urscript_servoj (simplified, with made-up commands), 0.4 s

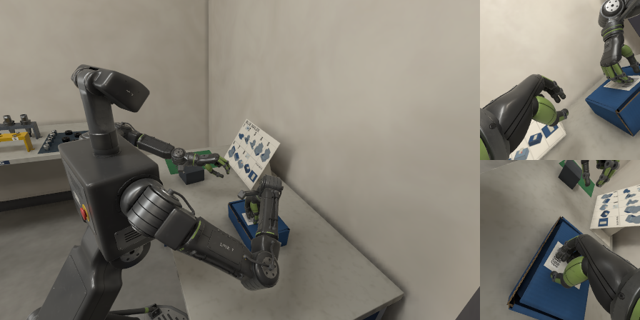R joints 42 35 -36 101 68 -86 -28, 466 -151 894, -4 -12 -99, 34 93 -12, 30, tips 15 24 124, 21 68 125, 4 69 125, -12 70 121, -28 72 109. L joints 70 58 -94 114 138 15 -64, 515 87 981, 50 -50 -71, -50 50 -71, 21, tips 15 -29 124, 24 -65 125, 6 -64 125, -10 -40 66, -22 -39 59. Torso joints 428. Base. Camera -155 -678 1569, 63 63 -45, 72 -69 5
right: servoj([0.7260, 0.6156, -0.6370, 1.7565, 1.1878, -1.5046, -0.4895])
right: rq_move(176)
right: set_thumb([0.015, 0.024, 0.124])
right: set_index([0.021, 0.068, 0.125])
right: set_middle([0.004, 0.069, 0.125])
right: set_ring([-0.012, 0.070, 0.121])
right: set_little([-0.028, 0.072, 0.109])
left: servoj([1.2250, 1.0153, -1.6354, 1.9931, 2.4165, 0.2539, -1.1223])
left: rq_move(200)
left: set_thumb([0.015, -0.029, 0.124])
left: set_index([0.024, -0.065, 0.125])
left: set_middle([0.006, -0.064, 0.125])
left: set_ring([-0.010, -0.040, 0.066])
left: set_little([-0.022, -0.039, 0.059])
set_torso([0.428])
set_base([0.000, 0.000, 0.0000])

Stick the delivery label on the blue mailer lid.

right: servoj([0.7783, 0.6259, -0.6262, 1.7854, 1.2219, -1.5766, -0.4484])
right: rq_move(161)
right: set_index([0.021, 0.074, 0.126])
right: set_middle([0.003, 0.072, 0.126])
left: servoj([1.2273, 1.0184, -1.6377, 1.9989, 2.4181, 0.2571, -1.1244])
left: set_little([-0.021, -0.039, 0.059])
set_base([0.000, 0.000, 0.0005])
